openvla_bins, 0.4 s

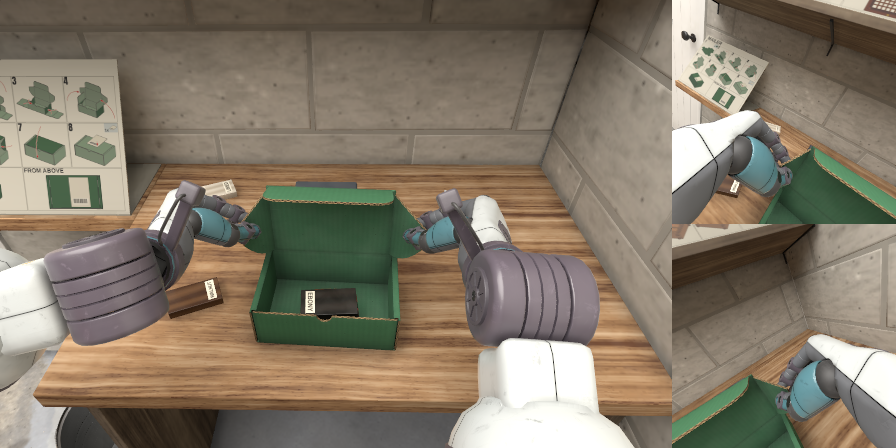R 116 13 605, -54 9 84, 73 -45 52, 0, tips 22 50 152, 30 68 154, 6 68 153. L -128 6 614, 61 13 78, 65 49 -58, 0, tips 22 -51 151, 30 -71 154, 6 -68 153. Base. Camera 1379, -1 -76 -65

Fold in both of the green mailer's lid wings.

117 132 124 129 145 142 0 126 115 133 128 138 132 128 132 130 138 133 123 128 110 113 0 127 140 133 128 118 132 128 124 130 128 128 128
